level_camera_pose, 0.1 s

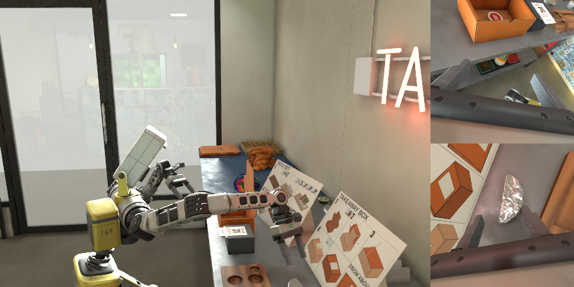R 267 649 1057, 26 87 -41, -79 -6 -61, 68. L -151 639 1631, 64 58 -51, -52 -17 -84, 110. Base. Camera 757, 0 22 97, 100 2 0
R567662514526587459421494439068 L462660658564558449448483416110 B500500500

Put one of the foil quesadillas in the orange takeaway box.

R566663509518589458409498458068
